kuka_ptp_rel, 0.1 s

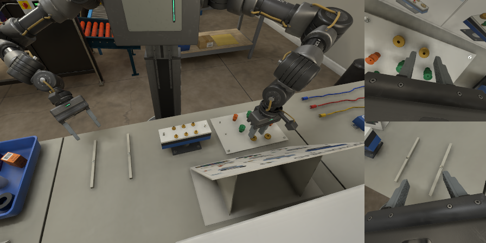R joints 29 66 -49 127 -35 -22 -106, 470 -250 915, 53 55 -65, 71 -71 -1, 72. L joints 77 56 -89 104 -82 -9 -22, 467 395 877, 0 0 -100, 34 -94 0, 38. Torso joints 763. Camera 867 91 1429, -64 2 -76, 2 100 0

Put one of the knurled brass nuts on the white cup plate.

R: PTP_REL {A1 0.10, A2 0.00, A3 0.01, A4 0.05, A5 -0.11, A6 -0.01, A7 0.12}
L: PTP_REL {A1 -0.22, A2 -0.05, A3 -0.75, A4 -0.34, A5 0.92, A6 -0.27, A7 -0.08}
